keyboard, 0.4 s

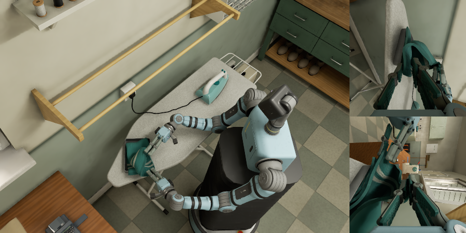R -18 1549 785, -60 18 -78, -11 -98 -14, 4. L 0 1622 695, -53 37 76, -22 -93 30, 22. Camera 2571, 6 84 54, 100 -7 0

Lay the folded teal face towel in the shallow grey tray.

R> z2 L> a1 f4 w1 x22
